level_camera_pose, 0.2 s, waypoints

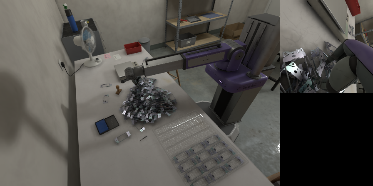R -81 776 943, 33 94 -2, -10 6 99, 14, tips 15 22 123, 15 70 123, 7 33 77, -8 29 70, -16 30 61. Base. Camera 819, -6 68 73, 100 9 0
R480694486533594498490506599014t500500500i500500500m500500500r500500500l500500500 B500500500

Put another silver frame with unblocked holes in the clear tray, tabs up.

R480692486532595498490506599000t503526491i504478495m500499496r500499496l501500498
